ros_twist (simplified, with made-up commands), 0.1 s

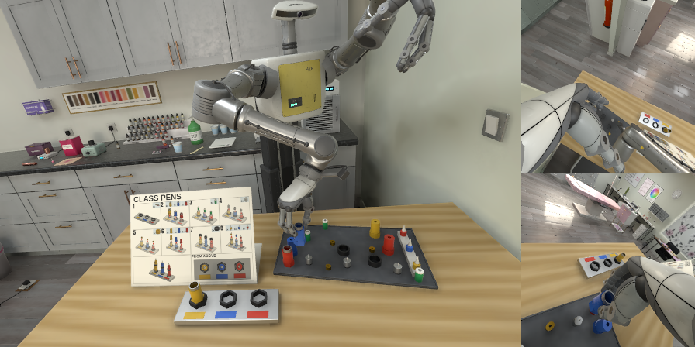R 593 -377 143, 0 1 -100, 0 -100 -1, 22, tips 15 29 134, 25 68 135, 7 67 135, -11 47 60. L 693 -204 585, -42 -54 -73, -79 -17 59, 104, tips 9 10 133, 25 -112 135, 6 -113 135, -11 -113 131. Base. Camera 1109 -708 593, -83 38 -40, 46 88 -12

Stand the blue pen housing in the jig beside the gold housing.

right_twist: {linear: {x: 0.052, y: -0.220, z: -0.033}, angular: {x: -0.01, y: 0.01, z: 0.32}}
right_gripper: {position: 0.007}
right_thumb: {thumb_x: 0.000, thumb_y: 0.000, thumb_z: 0.000}
right_index: {index_x: 0.000, index_y: 0.000, index_z: 0.000}
right_middle: {middle_x: 0.000, middle_y: 0.000, middle_z: 0.000}
right_ring: {ring_x: 0.000, ring_y: 0.000, ring_z: 0.000}
left_twist: {linear: {x: 0.004, y: 0.000, z: -0.001}, angular: {x: 0.00, y: 0.00, z: 0.00}}
left_gripper: {position: 0.104}
left_thumb: {thumb_x: 0.000, thumb_y: 0.000, thumb_z: 0.000}
left_index: {index_x: 0.000, index_y: 0.000, index_z: 0.000}
left_middle: {middle_x: 0.000, middle_y: 0.000, middle_z: 0.000}
left_ring: {ring_x: 0.000, ring_y: 0.000, ring_z: 0.000}
cmd_vel: {linear: {x: 0.000, y: 0.000}, angular: {z: 0.00}}
